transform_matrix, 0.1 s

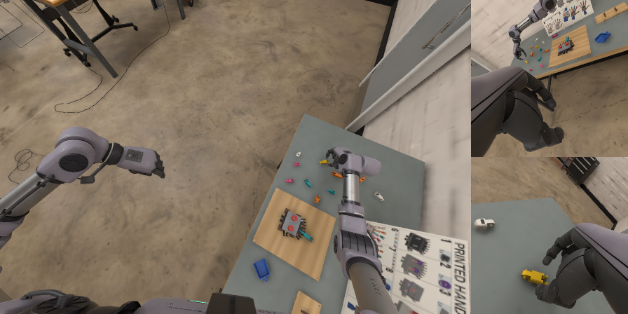R 583 -459 65, -1 0 -100, 100 3 -1, 18, tips 15 23 124, 22 69 125, 5 43 74, -11 40 66, -27 38 59. L 351 310 299, 0 0 -100, -8 100 0, 19, tips 15 -23 124, 23 -70 125, 5 -43 74, -11 -40 66, -27 -38 59. Base. Camera 218 6 843, 39 4 -92, 11 -99 0
right matrix: -0.032 0.999 -0.011 0.583 0.999 0.032 0.004 -0.459 0.004 -0.011 -1.000 0.065; gripper: 0.018; thumb: 0.015 0.023 0.124; index: 0.022 0.069 0.125; middle: 0.005 0.043 0.074; ring: -0.011 0.040 0.066; little: -0.027 0.038 0.059
left matrix: -0.997 -0.083 -0.002 0.351 -0.083 0.997 0.001 0.310 0.002 0.001 -1.000 0.299; gripper: 0.019; thumb: 0.015 -0.023 0.124; index: 0.023 -0.070 0.125; middle: 0.005 -0.043 0.074; ring: -0.011 -0.040 0.066; little: -0.027 -0.038 0.059
base: 0.000 0.000 0.000

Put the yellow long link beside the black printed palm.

right matrix: -0.058 0.998 -0.002 0.596 0.998 0.058 -0.004 -0.463 -0.004 -0.002 -1.000 0.063; index: 0.023 0.069 0.125; middle: 0.005 0.044 0.074; ring: -0.011 0.040 0.065; little: -0.027 0.037 0.059
left matrix: -0.997 -0.083 -0.003 0.351 -0.083 0.997 0.000 0.310 0.003 0.000 -1.000 0.299; thumb: 0.015 -0.022 0.124; index: 0.022 -0.070 0.125
